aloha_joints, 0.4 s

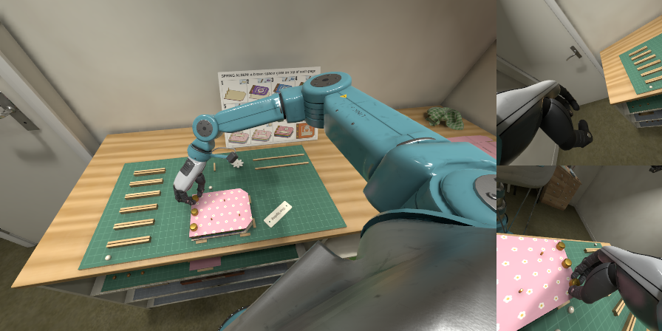R joints 94 36 -105 90 119 -49 -60, 476 -97 58, 0 -1 -100, -14 99 -1, 11, tips 15 33 124, 23 60 125, 6 60 125. L joints 59 109 -19 123 104 -77 26, 362 417 355, 0 0 -100, -100 0 0, 13, tips 17 -27 107, 17 -67 108, 6 -44 74. Torso joints 285. Base. Head -37 47. Camera 140 -48 520, 54 -41 -73, -60 -80 0
[1.036, 1.907, -0.329, 2.155, 1.812, -1.338, 0.462, 0.14, 0.017, -0.027, 0.107, 0.017, -0.067, 0.108, 0.006, -0.044, 0.074, 1.639, 0.637, -1.824, 1.577, 2.071, -0.863, -1.039, 0.12, 0.015, 0.033, 0.124, 0.023, 0.060, 0.125, 0.006, 0.060, 0.125, 0.285, 0.000, 0.000, 0.000, -0.644, 0.821]

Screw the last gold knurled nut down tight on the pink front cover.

[1.033, 1.904, -0.327, 2.154, 1.809, -1.339, 0.463, 0.14, 0.017, -0.027, 0.107, 0.018, -0.067, 0.108, 0.006, -0.044, 0.074, 1.903, 0.653, -2.203, 1.852, 1.599, -0.389, -0.031, 0.00, 0.017, 0.047, 0.119, 0.022, 0.052, 0.122, 0.005, 0.053, 0.122, 0.285, 0.000, 0.000, -0.001, -0.644, 0.821]
